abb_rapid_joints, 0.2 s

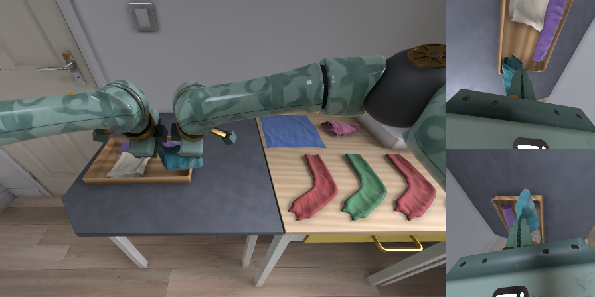R joints 117 2 -107 87 95 -69 17, 573 96 165, 47 24 -85, -87 -2 -49, 3. L joints 106 43 -94 111 94 -93 8, 576 180 158, 46 0 -89, 89 0 46, 3. Torso joints 240. Base. Head 0 42. Camera 193 0 501, 74 0 -67, 0 -100 0
T_ROB_R: MoveAbsJ [116.8,2.3,-106.8,87.2,94.7,-68.5,16.8], vmax, fine, tool0;
T_ROB_R: g_MoveTo 3.1;
T_ROB_L: MoveAbsJ [106.3,43.5,-94.2,111.1,94.0,-92.5,8.5], vmax, fine, tool0;
T_ROB_L: g_MoveTo 2.8;
Set_torso [240.3];
Set_base [0.0,0.0,0.0];
Set_head [-0.1,42.0];

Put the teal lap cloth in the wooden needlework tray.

T_ROB_R: MoveAbsJ [114.8,-1.2,-105.9,79.0,96.7,-68.6,11.6], vmax, fine, tool0;
T_ROB_R: g_MoveTo 0.5;
T_ROB_L: MoveAbsJ [105.3,44.2,-93.2,106.9,93.8,-90.7,2.9], vmax, fine, tool0;
T_ROB_L: g_MoveTo 0.4;
Set_base [-0.1,0.0,0.0];
